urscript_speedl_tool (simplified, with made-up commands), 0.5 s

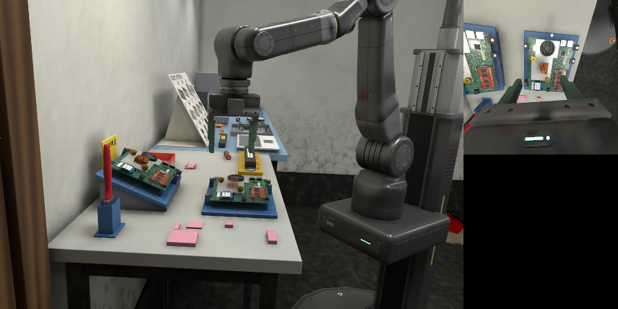R 7 181 814, 0 100 0, 99 0 15, 80. Camera 309, 1 24 97, 100 -4 0

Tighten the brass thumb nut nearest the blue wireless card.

halt
